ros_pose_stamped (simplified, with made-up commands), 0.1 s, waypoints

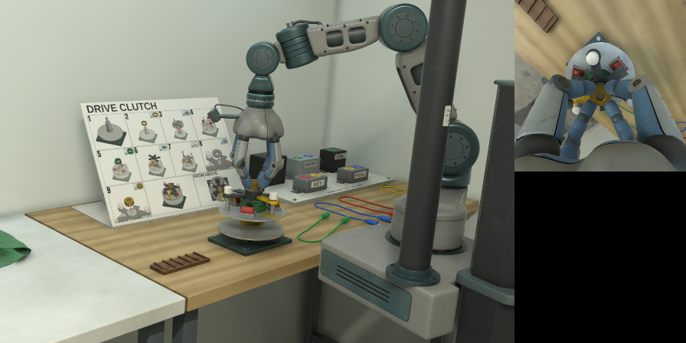R 398 182 966, 0 0 -100, 29 -96 0, 26, tips 0 -22 157, 23 0 158, 0 23 157, -22 0 157. Base. Camera -764 976 1315, 80 -55 -23, -55 -83 7
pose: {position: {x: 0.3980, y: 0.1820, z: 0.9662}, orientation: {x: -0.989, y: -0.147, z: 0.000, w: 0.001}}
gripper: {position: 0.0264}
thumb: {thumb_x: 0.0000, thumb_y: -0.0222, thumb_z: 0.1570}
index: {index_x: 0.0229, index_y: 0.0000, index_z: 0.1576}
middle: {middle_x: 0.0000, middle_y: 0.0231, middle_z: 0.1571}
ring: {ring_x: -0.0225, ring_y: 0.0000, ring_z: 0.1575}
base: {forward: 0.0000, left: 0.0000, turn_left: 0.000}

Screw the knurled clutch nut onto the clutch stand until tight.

pose: {position: {x: 0.3980, y: 0.1810, z: 0.9667}, orientation: {x: -0.990, y: -0.141, z: 0.000, w: 0.000}}
gripper: {position: 0.0114}
thumb: {thumb_x: 0.0000, thumb_y: -0.0152, thumb_z: 0.1540}
index: {index_x: 0.0100, index_y: 0.0000, index_z: 0.1514}
middle: {middle_x: 0.0000, middle_y: 0.0111, middle_z: 0.1511}
ring: {ring_x: -0.0094, ring_y: 0.0000, ring_z: 0.1515}
base: {forward: 0.0001, left: 0.0000, turn_left: 0.000}
